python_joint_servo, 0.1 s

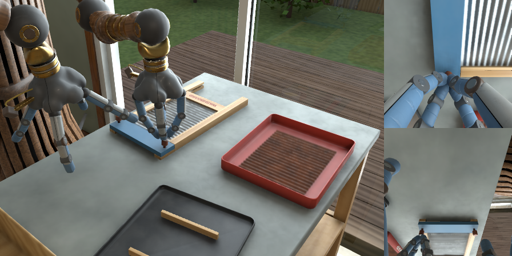R joints 107 96 -133 137 65 -46 -67, 309 -454 127, 12 18 -98, -21 97 15, 195, tips 0 -110 179, 144 0 160, 0 109 179, -144 0 159. L joints -65 35 16 72 -11 -102 -30, 497 -340 75, 6 -3 -100, -19 98 -4, 0, tips 0 9 181, 13 -1 182, 0 -11 181, -15 0 180. Torso joints 469. Base. Camera 688 -1190 638, -11 84 -54, 99 13 0
right.servo_j([1.861, 1.669, -2.318, 2.396, 1.129, -0.802, -1.173])
right.gripper.move(0.195)
right.move_thumb(0.000, -0.110, 0.179)
right.move_index(0.144, 0.000, 0.160)
right.move_middle(0.000, 0.109, 0.179)
right.move_ring(-0.144, 0.000, 0.159)
left.servo_j([-1.126, 0.610, 0.274, 1.264, -0.187, -1.784, -0.527])
left.gripper.move(0.000)
left.move_thumb(0.000, 0.009, 0.181)
left.move_index(0.013, -0.001, 0.182)
left.move_middle(0.000, -0.011, 0.181)
left.move_ring(-0.015, 0.000, 0.180)
torso.move(0.469)
base.move(0.000, 0.000, 0.000)

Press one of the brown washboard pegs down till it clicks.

right.move_index(0.147, 0.000, 0.157)
right.move_ring(-0.146, 0.000, 0.158)
left.servo_j([-1.122, 0.600, 0.275, 1.241, -0.179, -1.745, -0.524])
left.move_thumb(0.000, 0.006, 0.179)
left.move_index(0.006, 0.000, 0.178)
left.move_middle(0.000, -0.006, 0.179)
left.move_ring(-0.007, 0.000, 0.179)
